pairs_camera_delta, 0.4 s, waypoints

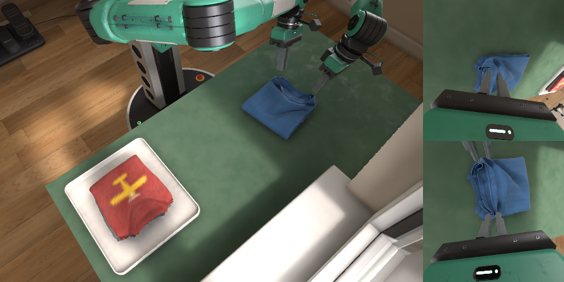R 220 -237 1009, -3 83 56, -65 41 -64, 11. L 316 -159 960, -35 59 72, -65 40 -65, 14. Base. Camera 846, -3 -50 -87

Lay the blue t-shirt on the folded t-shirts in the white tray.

R: position x=-31 y=+25 z=-23 rotation rx=+8.6 ry=+6.9 rz=-4.2 grip=+1 | L: position x=-32 y=+25 z=-23 rotation rx=+8.7 ry=+7.2 rz=-3.9 grip=-5 | base forward=+0 left=+0 turn_left=+0.0
